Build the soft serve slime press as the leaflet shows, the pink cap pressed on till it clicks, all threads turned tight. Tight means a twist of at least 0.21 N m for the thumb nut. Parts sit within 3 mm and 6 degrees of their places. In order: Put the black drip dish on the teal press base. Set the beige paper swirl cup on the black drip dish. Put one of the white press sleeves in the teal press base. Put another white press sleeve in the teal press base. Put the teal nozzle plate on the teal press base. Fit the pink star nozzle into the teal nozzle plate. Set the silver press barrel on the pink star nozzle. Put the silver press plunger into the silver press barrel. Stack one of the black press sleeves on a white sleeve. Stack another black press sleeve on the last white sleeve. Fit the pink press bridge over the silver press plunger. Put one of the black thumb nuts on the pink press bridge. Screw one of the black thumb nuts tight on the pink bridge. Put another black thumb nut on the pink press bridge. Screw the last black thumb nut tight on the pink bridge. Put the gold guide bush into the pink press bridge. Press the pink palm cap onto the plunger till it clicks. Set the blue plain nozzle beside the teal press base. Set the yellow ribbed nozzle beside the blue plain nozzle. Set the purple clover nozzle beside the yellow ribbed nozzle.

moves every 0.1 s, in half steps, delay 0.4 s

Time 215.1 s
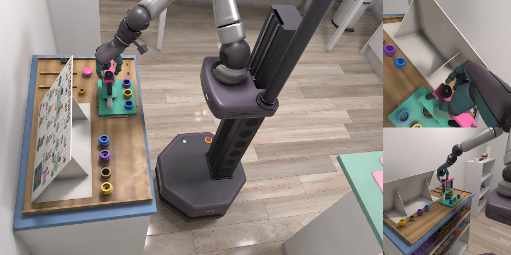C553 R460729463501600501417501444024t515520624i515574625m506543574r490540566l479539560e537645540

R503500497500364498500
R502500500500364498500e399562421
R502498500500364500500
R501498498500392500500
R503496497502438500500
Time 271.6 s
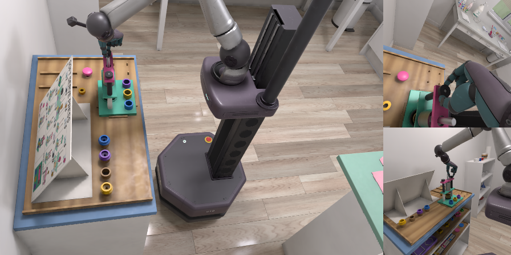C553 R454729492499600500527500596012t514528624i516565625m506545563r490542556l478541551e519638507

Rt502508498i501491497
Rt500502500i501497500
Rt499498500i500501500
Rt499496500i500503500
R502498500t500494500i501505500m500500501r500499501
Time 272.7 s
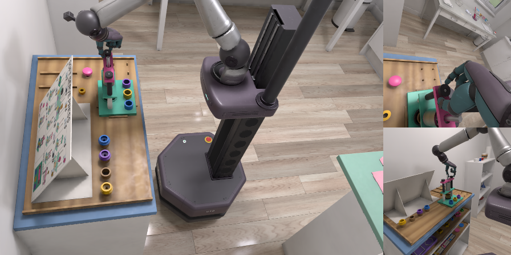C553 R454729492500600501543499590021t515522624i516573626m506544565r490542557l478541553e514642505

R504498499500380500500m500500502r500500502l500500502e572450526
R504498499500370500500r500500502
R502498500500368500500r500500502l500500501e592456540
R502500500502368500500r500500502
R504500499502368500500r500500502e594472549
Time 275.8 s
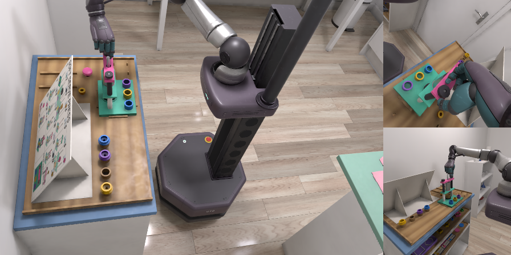C553 R454728492500600500548500412023t515521625i515574625m506543574r490540566l479539559e516691551

Ri500495500
Rt500506499i500496499
Rt502517496i502487496m500500498r500500498l500500498
Rt503527492i504477492m500500497r500500497l501500497
Rt503530489i504474489m500500497
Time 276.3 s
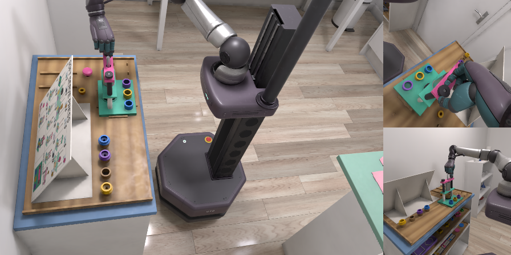C553 R454728492500600500548500412015t515525625i515567626m506543574r490540566l479539559e516691551

R504498499500504500500i504473489m500500497r500500497l501501497e500508502
R504500499500540502500m500500497r500500497e531502526
R501500498500584502500m500500497l500500498
R501500498500616502500m500500497r500500497l500500498e597476563
R501500498499630502500
R501500498499632502500m500500497r499501497l500501498e609432542
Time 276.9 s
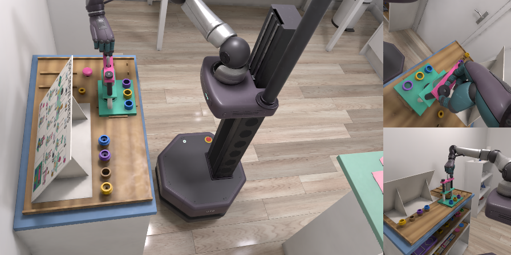C553 R454729492500600500547500412011t515528624i515565625m506544571r490540563l479539556e516691551

R501500498499632502500
R501500498499624502500t505528490m500500497l500501498e583368486
R501500498499614502500
R501500498499608502500t506528490m500501498r500501499l500501499
R501500498499602502500e528324376
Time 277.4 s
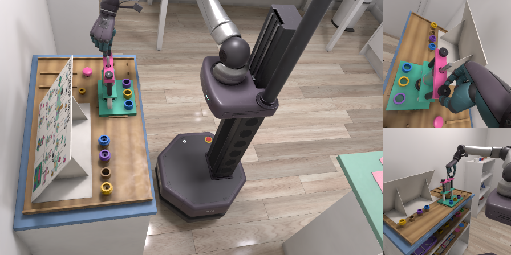C553 R454728492500600501468501405011t513528624i516565625m506544566r490541558l479540553e535683562

R503500497499600502500e512340351
R503502497499600502500r500501499
R502500500500604502500e481402350
R502498500500608502500
R500498500500618502500e442474405
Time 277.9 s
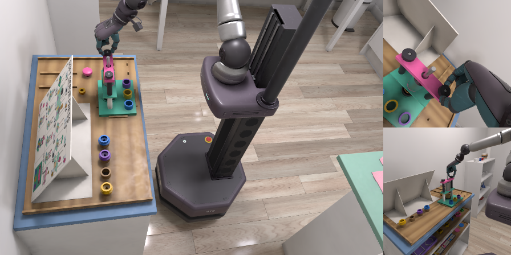C553 R454728492501600501406501465011t513528624i516565625m506545563r490542557l478541551e549649550

R500498500500626502500
R500498500500632502500e406520442
R502498500502634501500t507528490
R502498500502634500500e396546459
R501498498502634500500
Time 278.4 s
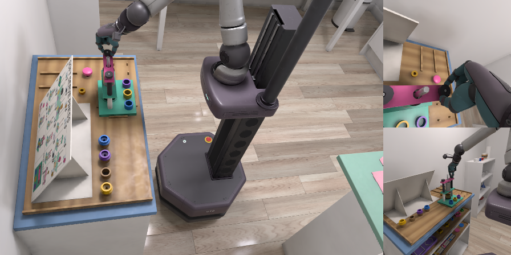C553 R454729492501600500410501543011t513528624i516565625m506545563r490543556l478542551e544628520

R501498498500634500500e406558469
R501498498500620498500
R501498498500578498500
R501498498500538498500
hold
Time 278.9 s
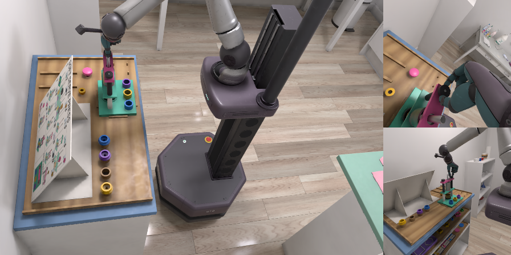C553 R454729492499600500489500599012t514528624i516565625m506545563r490543556l478542551e524635509

hold
hold
R501498498t505519494i502482494
Rt501505499i500496499
Rt500498500i500501500
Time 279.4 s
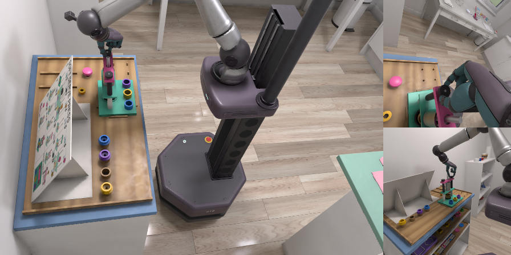C553 R454729492499600501543500590012t513528624i516565625m506545563r490543556l478542551e515641506

Rt500496500i501503500
Rt501493500i501506500m500500501r500500501l500500501
Rt501492500i500507500m500499505r500500503
Rt501495500m500498507r500499503l501498505
Rt501498500i500502500m500498508r500498507l500499503
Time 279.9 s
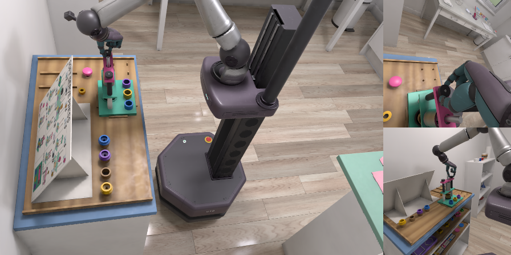C553 R454729492499600501543500590014t513527624i515567625m506545563r490543556l478542551e515641505

R502500501500486500500m500500506l501498505
R502500501500446500500i500499500m500501504r500500504l501499504e525482510
R502498501500404500500t500501500r500500502l501499504
R504498499501378498500r500500502l500500502e572454528
R504498499502370500500m500500501
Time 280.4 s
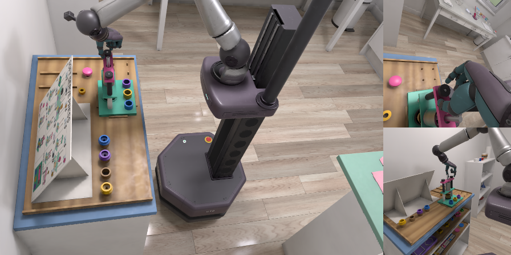C553 R454729492500600500543500590024t514519624i515574626m506543570r490541560l478540555e514641505

R502500500502368500500e592456540
R502498500500368500500
R504500499500368498500e593472552
R504500499500370498500
R504500499500378500500e567512583
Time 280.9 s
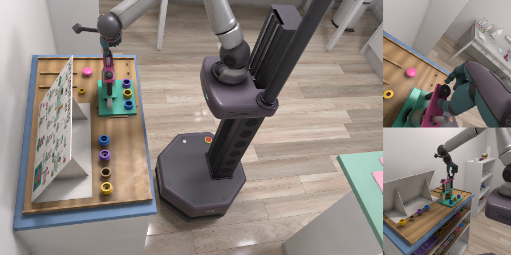C553 R454729492500600500477500597023t515520624i515574626m506544574r490541565l479539559e526634510

R502500500498388500500e548544614
R502498500498394500500e532578641
R500496502498400500500
R499494504497402503500e507646657
R500496502498400500500
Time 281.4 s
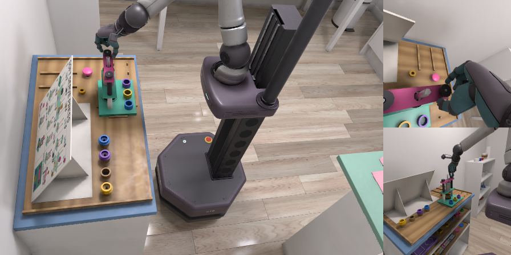C553 R454729491501600501406501533023t515520624i515574626m506543574r490541566l479539559e545629522

R500498502498396500500
R502498500500388500500e451678578
R502500500500380498500
R502500500500372498500e409634505
R502500500500368498500
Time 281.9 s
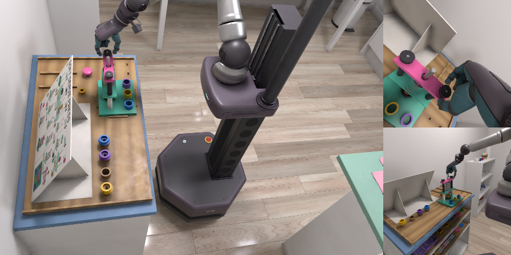C553 R454729491500600501410501457023t515520624i515574626m506543574r490541566l479539559e548654553

R503498497500366498500e387568451
R503498497500366500500
R503498497500390498500
R501496498502434500500
R502496500502472500500
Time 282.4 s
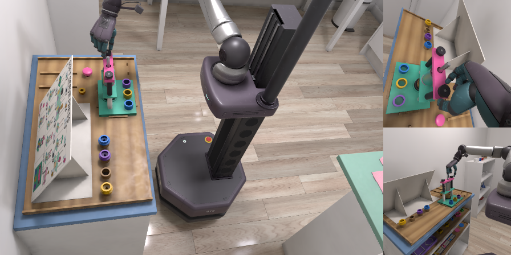C553 R454729492500600501480501402023t515520624i515573626m506543574r490541566l479539559e532686562

hold
hold
hold
Rt500504500i500495500
hold
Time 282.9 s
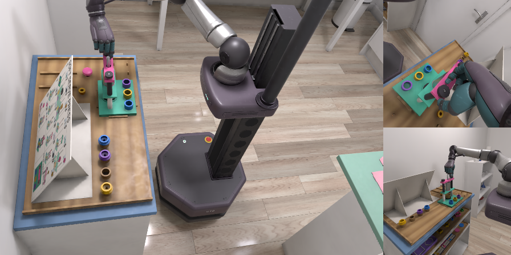C553 R454729491500600500548500412023t515520624i515573626m506543574r490541566l479539559e516691551

Rt500504500i500495500
Rt500504500i500495500
Rt500504500i500495500
Rt500501500i500494500
Rt500505499i500494498
Rt501516496i502484495m500500497r500500498l500500498
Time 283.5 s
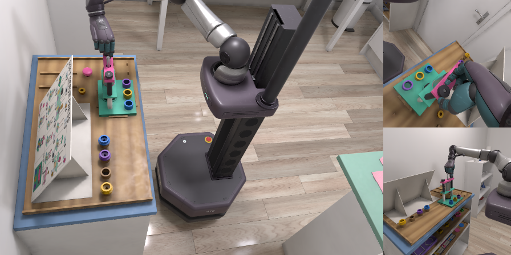C553 R454729492500600500548500412017t515524624i515569626m506543574r490541566l479539559e516691551

R502500500t502526491i504475490r500500497l501500497
Rt503528490i505474489m500500497
R502500500500526500500t502528490i505473489m500500497r500500497l501501497e518504516
R504500499500570500500m500500497r500500497
R504500499500596502500t505527491m500500497l500500498e579490557
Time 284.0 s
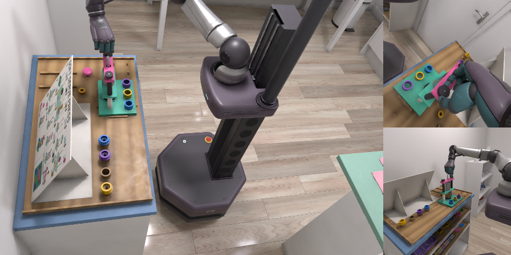C553 R454729492500600500548500412013t515526624i515565625m507544573r490541565l478539558e516691551

R504498499500594502500t508527490m500500497r500500497l500500498
R501498498499580502500
R501500498498574500500t510527490m500500497r500501497l500501498
R502500500498570500500e558460521
R503500497500570502500m500500497l500501498
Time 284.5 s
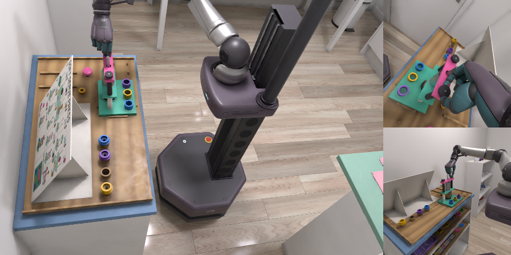C553 R454729492500600501510501400011t510528624i518564625m507544568r490541560l479540554e523690557

R503500497500570502500m500501498r499501498e553442506
R503500497500570502500
R503500497500568500500
R503500497500568502500t509528490r500501499l500501500
R503500497500570502500e532390453
